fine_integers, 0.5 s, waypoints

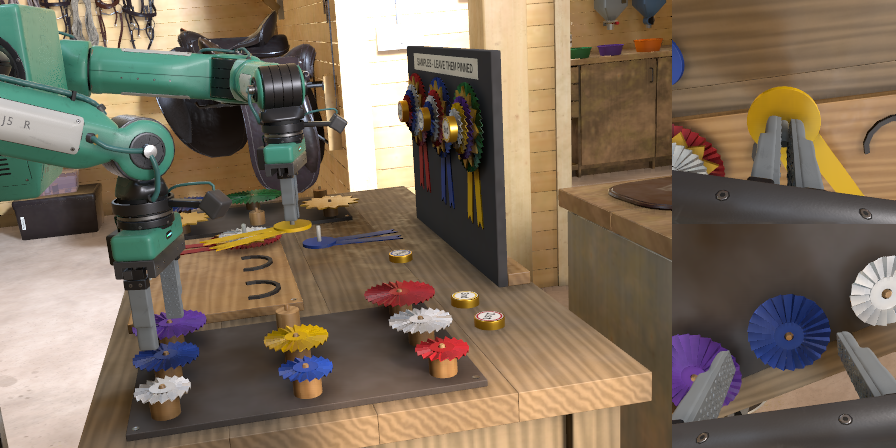R 319 -526 956, 0 0 -100, -27 -96 0, 86. L 520 -137 980, 0 0 -100, -31 -95 0, 6. Base. Camera 401 -1429 1281, 14 96 -24, 98 -17 -8
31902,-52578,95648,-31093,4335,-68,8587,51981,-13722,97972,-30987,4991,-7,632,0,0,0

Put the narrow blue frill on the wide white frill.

31748,-53220,94123,-31141,4393,-66,8587,45744,-24214,97635,-30087,9212,-74,43,-24,24,-3
